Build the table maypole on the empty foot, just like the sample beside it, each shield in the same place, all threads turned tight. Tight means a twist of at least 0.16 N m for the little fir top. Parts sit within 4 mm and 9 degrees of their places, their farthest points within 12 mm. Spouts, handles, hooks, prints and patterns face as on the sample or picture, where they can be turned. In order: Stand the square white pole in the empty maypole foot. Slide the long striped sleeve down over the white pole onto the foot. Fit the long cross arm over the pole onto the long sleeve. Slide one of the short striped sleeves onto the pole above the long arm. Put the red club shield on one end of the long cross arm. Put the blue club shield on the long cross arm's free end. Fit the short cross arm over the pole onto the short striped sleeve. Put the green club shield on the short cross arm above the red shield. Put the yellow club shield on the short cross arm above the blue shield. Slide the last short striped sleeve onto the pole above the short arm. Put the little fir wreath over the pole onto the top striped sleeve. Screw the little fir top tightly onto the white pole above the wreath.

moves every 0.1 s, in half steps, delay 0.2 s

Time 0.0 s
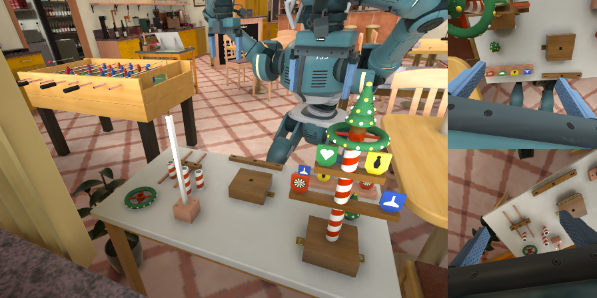C530 R501539487500600500576500436110e491502558 L552546387501600499424501565110e620507415

hold
B500499502
B501495506
B503490512
B505484519
B506480525
B507476531
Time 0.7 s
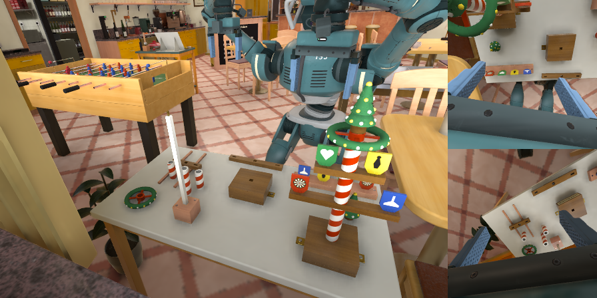C530 R499539486500600500578500437110e486502556 L552546388501600499422501563110e620507417

B508472535
B509469539
B510466543
B510465545
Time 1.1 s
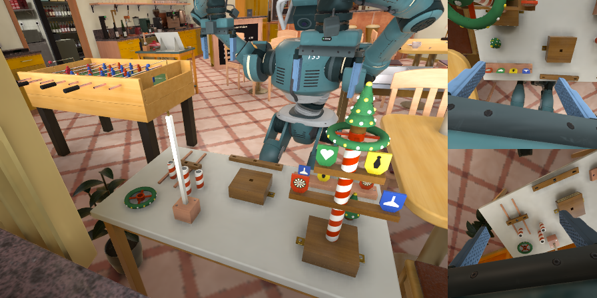C530 R493539481500600500584500445110e472502549 L555546388501600499417501556110e619507424

B511463547
B511462547
B511463547
B511464546
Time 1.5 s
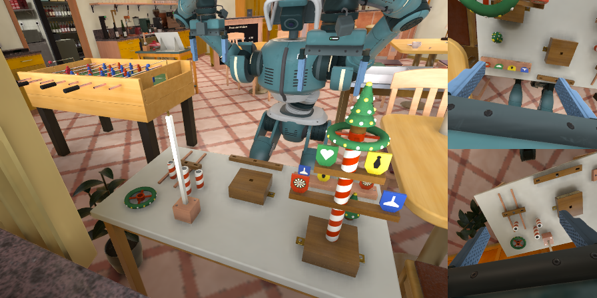C530 R484539473500600500590500457110e454502538 L558546390501600499410501544110e617507434

B511465545
B510467541
B509470537
B508474533
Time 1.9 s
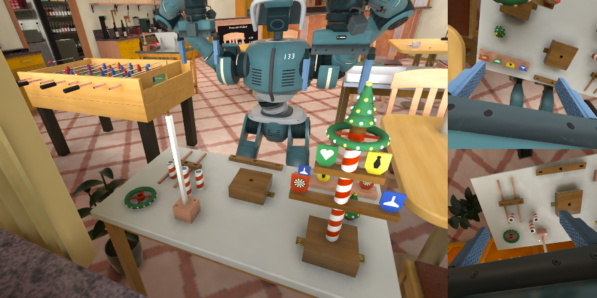C530 R477539464500600501595500469110e439502525 L561546391501600500405501531110e614507443

B506478529
B505482523
B504486517
B502492510
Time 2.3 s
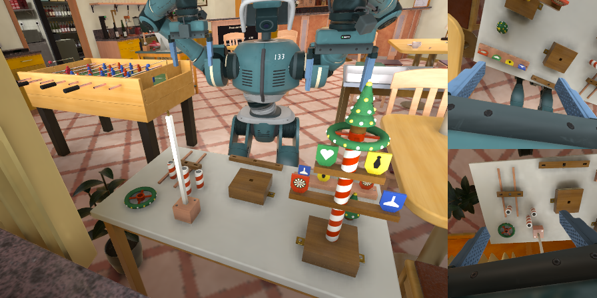C530 R473539457500600501598500478110e430502515 L563546393501600500403501522110e611507449

B501497504
hold
hold
hold
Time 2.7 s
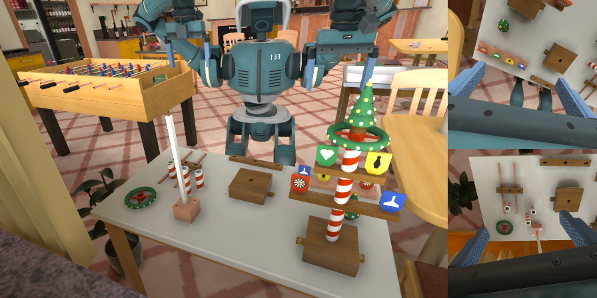C530 R471539455500600501598500481110e428502513 L564546393501600500402501520110e610507450

hold
R495508495496504502500
R491516489495512505494
R486528482491520505500
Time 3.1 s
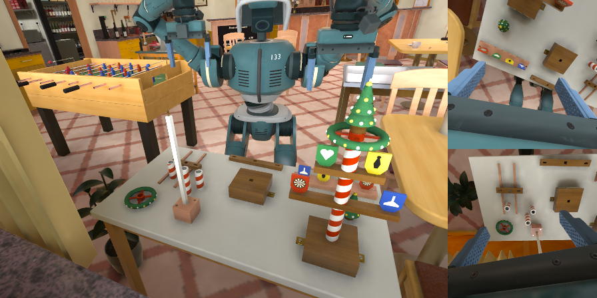C530 R471539455499600499598500480110e427503513 L564546393501600500402501520110e610507450

R480538472485526506494
R476546469480530505500e478524501
R476546467480532501495e471536496
R478544467479532497500e472536500
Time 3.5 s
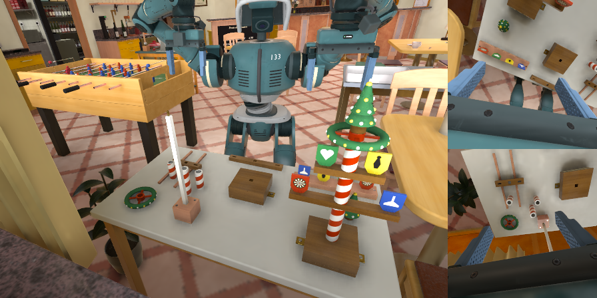C530 R467547450494599490593501462098e425505513 L564546393501600500402501520110e610507450

R478544467477530495495e477528507
R480544468477530493500e477530507
R484542468478528489495e472542502
R485542466480528484500
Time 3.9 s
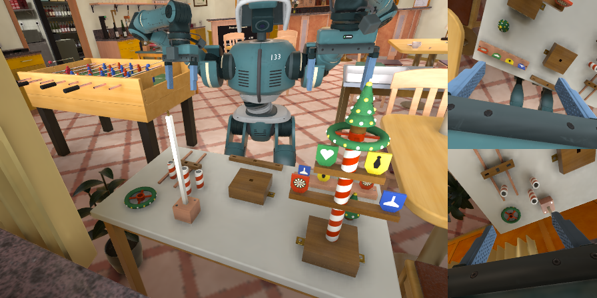C530 R463556443494597476582491443088e419512514 L564546393501600500402501520110e610507450

R485542464480528482496
R487540465481526480500
R489540465483524478495
R491540465484524474500
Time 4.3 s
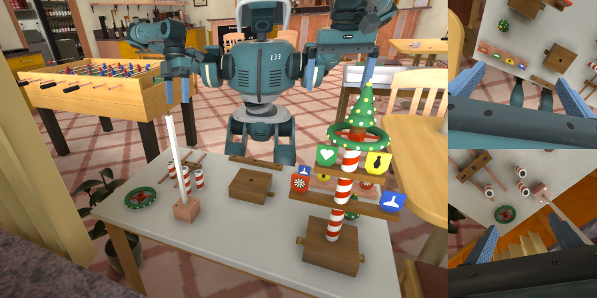C530 R460565435500593463566472430079e414520515 L564546393501600500402501520110e610507450

R491538465486522472496
R493536465488520471500
R493536465490520469496
R496536466492520469500
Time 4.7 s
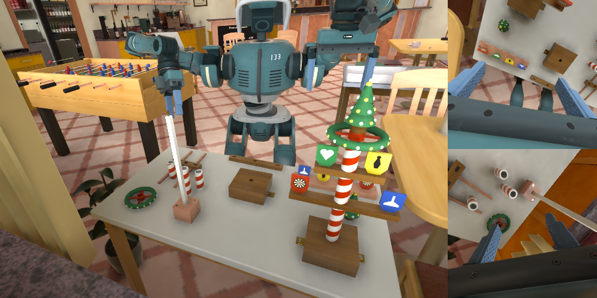C530 R458573427511588453547454424070e411528516 L564546393501600500402501520110e610507450

R496536466494520467496
R496538468496518466500
R496536468498516466496e496520497
R498536468502514466500
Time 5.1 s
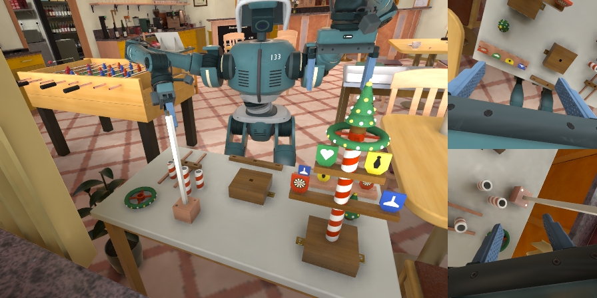C530 R457581420524581447523442422062e409534516 L564546393501600500402501520110e610507450

R498536468503512463496
R496536470506512465500
R496536470508512465496
R498536470509510464500
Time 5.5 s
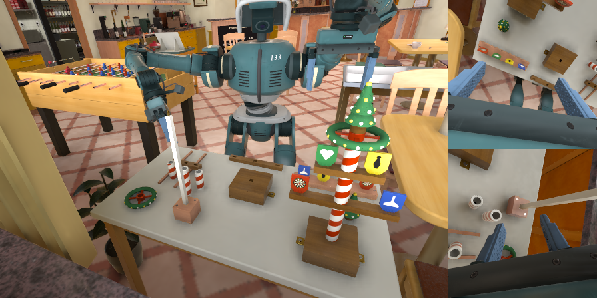C530 R456589413539574445499441419054e408539513 L564546393501600500402501520110e610507450

R498538470511508464496
R498538470514508466500
R498538472516508468497
R498536472516506468500
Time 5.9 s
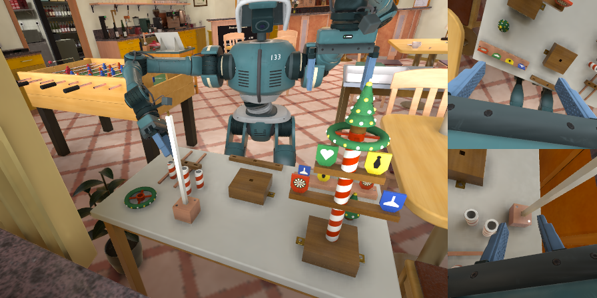C530 R456597407554567448479451415046e409546507 L564546393501600500402501520110e610507450

R497538474518506467497
R499538474522506469500
R501538474524504469496
R500536472524502471500
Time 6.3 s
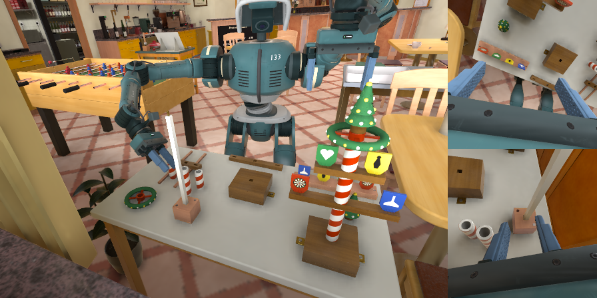C530 R455604401567559455466470411040e412554498 L564546393501600500402501520110e610507450

R501536474523502473500
R507532475521502477500
R509530479520502481500
R516520484513500488500
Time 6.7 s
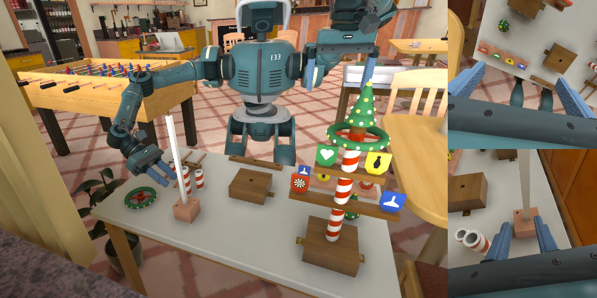C530 R456612395578551463461493408036e419562487 L564546393501600500402501520110e610507450

R519512488505500495497
R515506492500500500497
hold
hold
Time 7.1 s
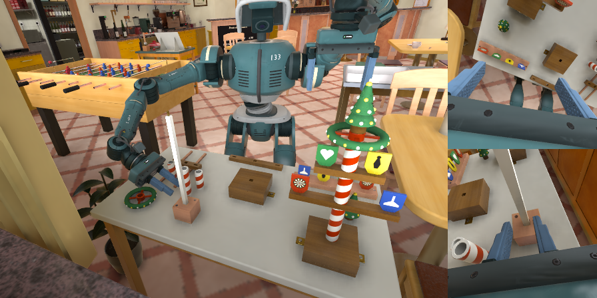C530 R459615393580549466461500408033e423565482 L564546393501600500402501520110e610507450

hold
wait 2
R507500495e505492493
R517500490
R528502484
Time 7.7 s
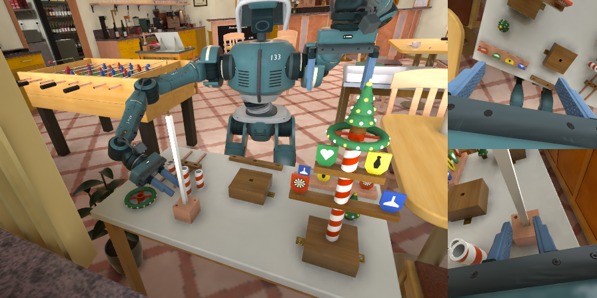C530 R460615392580549466461500408033e423565482 L564546393501600500402501520110e610507450

R532504482
R530504484
R523502489
R512502496
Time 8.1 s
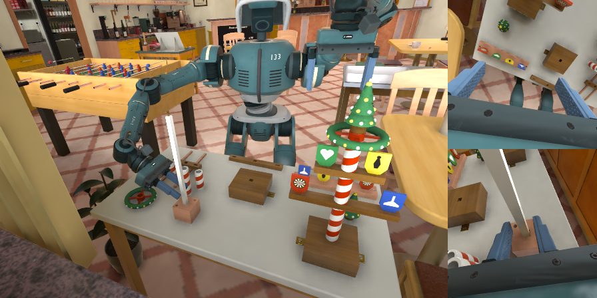C530 R466615389580549466461500408033e426565479 L564546393501600500402501520110e610507450

hold
hold
R500500500500500500467
hold
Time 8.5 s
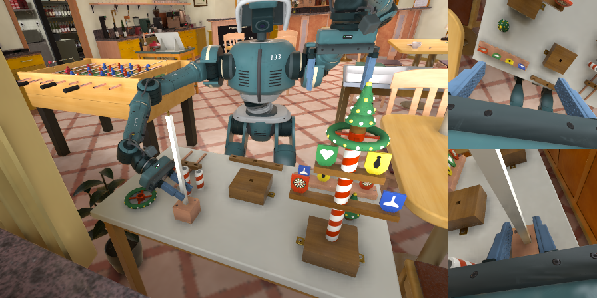C530 R467616388580549466461500408033e426565478 L564546393501600500402501520110e610507450

hold
hold
hold
hold
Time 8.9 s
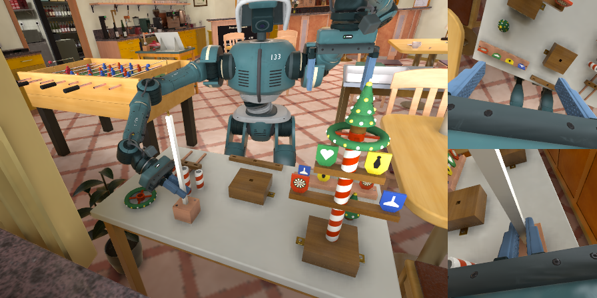C530 R467616388580549466461500408011e426565478 L564546393501600500402501520110e610507450

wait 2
R500482500
R500464500
R498444498
R500438500
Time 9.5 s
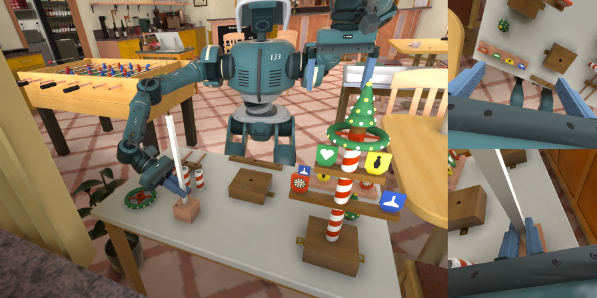C530 R467613388580549466461500408011e426563479 L564546393501600500402501520110e610507450

R504440501500502498500
R510452503500508498500
R521468503498516496500
R535484506497524492500
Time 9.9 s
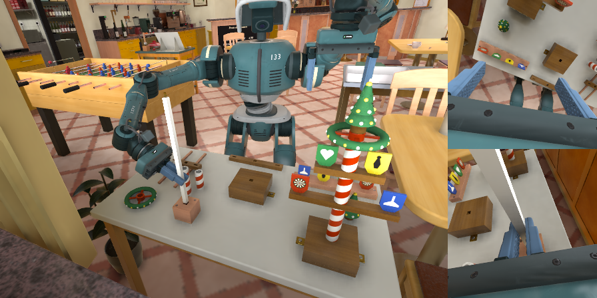C530 R468601389580549465460500408011e423557481 L564546393501600500402501520110e610507450

R545492508497532490500e471486538
R550494510495538491500e476482535 Le500496500
R552496511493538491500
R552500513495538493500
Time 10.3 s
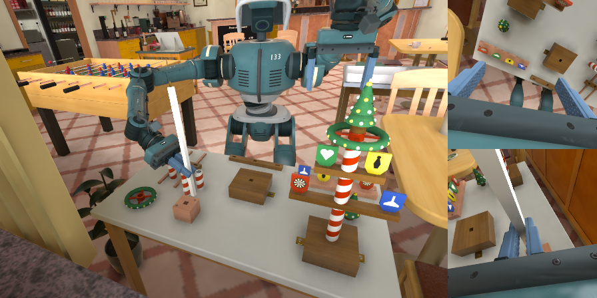C530 R476598390574545449443501418011e417553489 L564545393501600500402501520110e610506450

R550498512495538495500
R548496514496538497500
R546498516498540498500
R544498516502540500500
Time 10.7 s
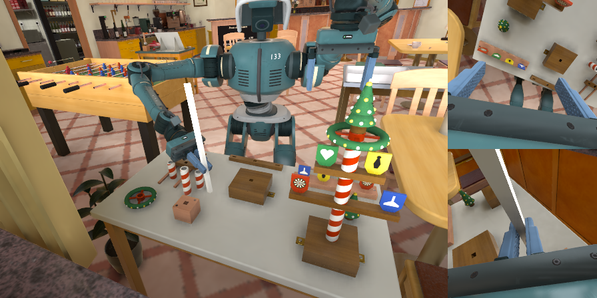C530 R487598393559539429422502437011e417547489 L564546393501600500402501520110e610506450

R541500517504540501500e549448455
R537500517504540503500e543476458
R535500522506540503500e545496456
R535498524508540503500e550494453
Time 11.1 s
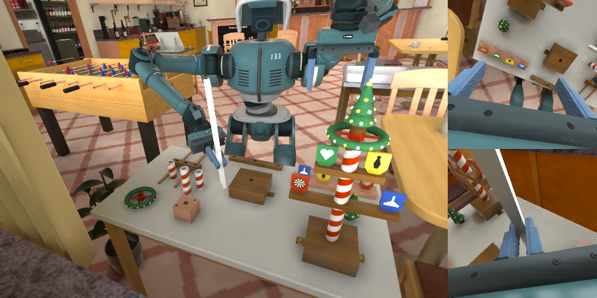C530 R496598396536541416408503462011e426537480 L564546393501600500402501520110e610507450

R535500524510540503500
R533502524508538503500
R534502528506538501500
R534504530506540501500
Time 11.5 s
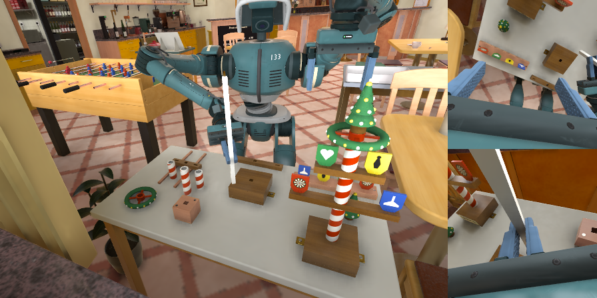C530 R503598401510547412401502490011e439535470 L564546393501600500402501520110e610507450

R534504530504540501500
R532506530502540502500
R530510530500538500500
R526512527500532500500e580510476
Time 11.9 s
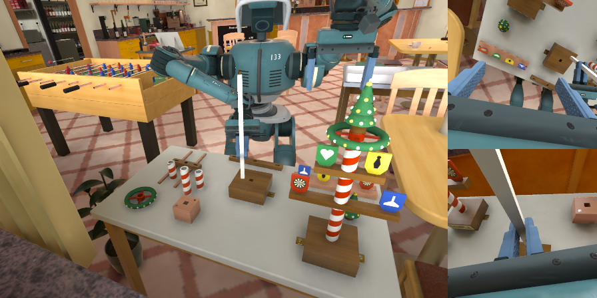C530 R511599408485550415402501518011e456537461 L564546393501600500402501520110e610507450

R519518520500522502500e562506484
R509518511500514502500
R505514505
hold
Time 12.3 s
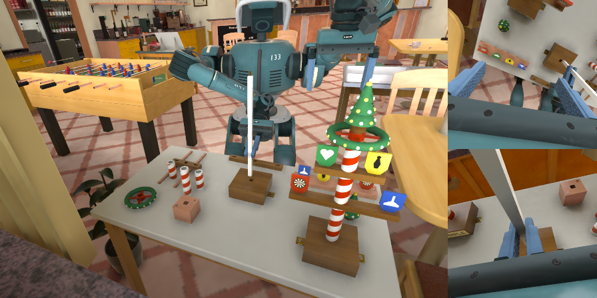C530 R516602413467550420407500538011e468540457 L564546393501600500402501520110e610507450

hold
hold
R500506498502500498500
R498514498504500498500
R498518498504500499500
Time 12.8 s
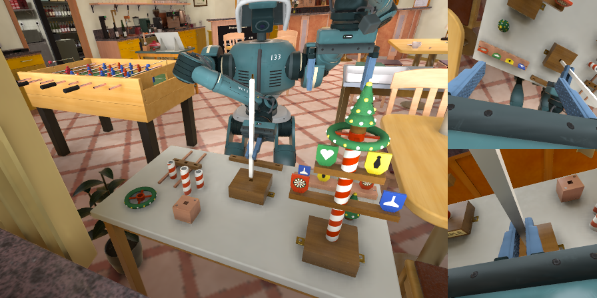C530 R516604413466550421408500539011e469541456 L564546393501600500402501520110e610507450

R500518498
R502522500
R500526500
R498528500
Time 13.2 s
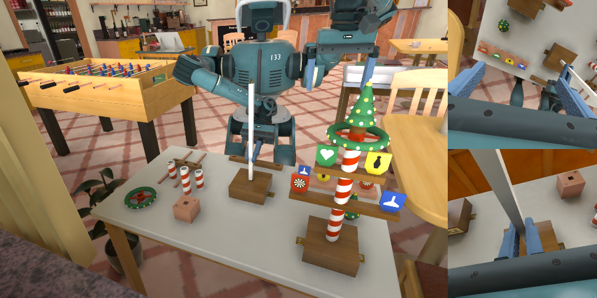C530 R516607413466552422408500540011e469543456 L564546393501600500402501520110e610507450

R500526500
R500518500
hold
hold
